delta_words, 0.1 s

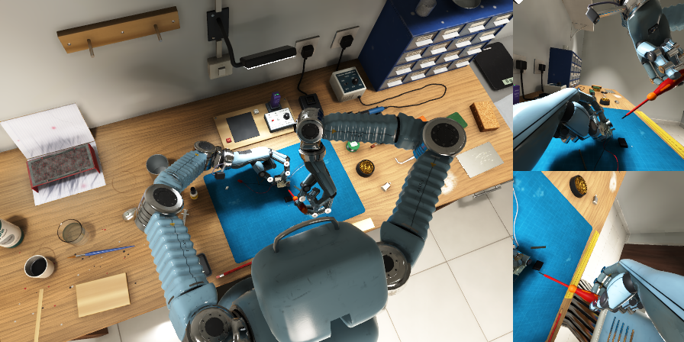R 212 1012 299, -60 62 -50, 80 47 -38, 15, tips 16 73 126, 26 103 127, 7 104 127, -10 65 57, -22 62 51. L 157 1134 423, 51 63 -58, -84 20 -51, 16, tips 15 -73 127, 27 -104 128, 8 -106 127, -9 -64 58, -22 -62 51. Camera 1187, 7 93 36, 100 -8 0

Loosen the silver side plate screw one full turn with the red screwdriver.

R left 5 down 13 away 13 tipaway 2 ccw 6 tipright 5 close 14t501513495i499491498m500491497r500500500l501500500 L right 1 down 4 near 1 tipaway 0 close 15t502484494i498510498m499511498r500500500l501500500
